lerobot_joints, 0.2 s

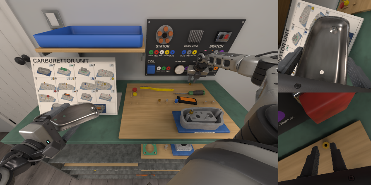R joints 84 82 -97 60 -94 60 30, 415 -690 56, 23 -26 -94, -74 -67 0, 24. L joints 94 48 -128 129 -36 -43 -141, 446 45 136, 71 -68 -20, -25 3 -97, 89. Torso joints 407. Base. Head -33 40. Camera 111 -46 450, 64 -42 -64, -54 -84 0
{"right_j1.pos": 83.7, "right_j2.pos": 81.6, "right_j3.pos": -97.4, "right_j4.pos": 60.5, "right_j5.pos": -94.1, "right_j6.pos": 59.9, "right_j7.pos": 29.7, "right_grip.pos": 22, "left_j1.pos": 94.2, "left_j2.pos": 48.0, "left_j3.pos": -128.4, "left_j4.pos": 129.0, "left_j5.pos": -36.4, "left_j6.pos": -42.5, "left_j7.pos": -141.2, "left_grip.pos": 81, "t1.pos": 406.9, "forward.pos": 0.0, "left.pos": 0.0, "turn_left.pos": 0.0, "pan.pos": -33.0, "tilt.pos": 40.0}

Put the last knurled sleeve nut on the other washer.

{"right_j1.pos": 83.2, "right_j2.pos": 80.1, "right_j3.pos": -97.7, "right_j4.pos": 59.1, "right_j5.pos": -95.7, "right_j6.pos": 60.5, "right_j7.pos": 36.5, "right_grip.pos": 26, "left_j1.pos": 94.2, "left_j2.pos": 48.0, "left_j3.pos": -128.4, "left_j4.pos": 128.9, "left_j5.pos": -36.5, "left_j6.pos": -42.5, "left_j7.pos": -141.1, "left_grip.pos": 72, "t1.pos": 406.9, "forward.pos": 0.0, "left.pos": 0.0, "turn_left.pos": 0.0, "pan.pos": -32.9, "tilt.pos": 40.0}
